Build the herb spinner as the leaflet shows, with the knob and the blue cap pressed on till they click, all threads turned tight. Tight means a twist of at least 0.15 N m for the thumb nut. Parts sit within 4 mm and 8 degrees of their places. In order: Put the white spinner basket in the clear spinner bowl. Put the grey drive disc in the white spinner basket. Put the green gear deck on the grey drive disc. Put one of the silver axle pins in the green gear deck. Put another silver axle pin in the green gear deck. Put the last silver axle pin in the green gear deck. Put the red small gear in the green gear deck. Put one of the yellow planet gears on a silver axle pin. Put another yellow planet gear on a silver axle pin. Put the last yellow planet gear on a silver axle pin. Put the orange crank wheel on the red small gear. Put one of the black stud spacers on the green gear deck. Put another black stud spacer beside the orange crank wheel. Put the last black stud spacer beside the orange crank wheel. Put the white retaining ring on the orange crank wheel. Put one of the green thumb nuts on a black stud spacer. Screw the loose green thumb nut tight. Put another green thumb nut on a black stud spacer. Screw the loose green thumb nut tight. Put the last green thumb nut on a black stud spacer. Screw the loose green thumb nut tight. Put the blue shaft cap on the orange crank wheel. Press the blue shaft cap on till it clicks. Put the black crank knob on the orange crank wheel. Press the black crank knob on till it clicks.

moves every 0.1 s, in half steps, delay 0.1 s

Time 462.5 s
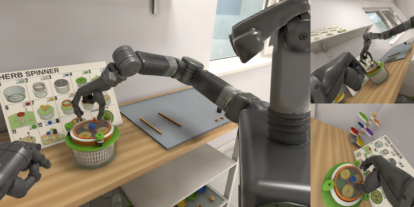C524 R449578401486599502401486509046t515515624i523576625m506576625r490540566l478540559e538552450 L444572331512564576490577437000t521456580i518453624m506456574r490460566l478461560e482560221

R597500564t500502500
R599502565499502496500
R599502563
R599506563499502496500
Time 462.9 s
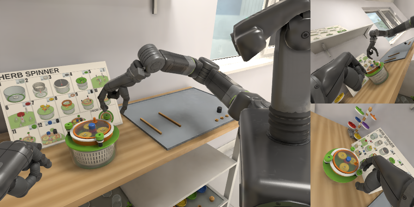C524 R469578414488599502401487510044t515517624i523576625m506576625r490540566l478540559e558555459 L444572331512564576490577437000t521456580i518453624m506456574r490460566l478461560e482559221

R599508563499502496500
R599510563
R597510562499500496500
R597514562499502496500
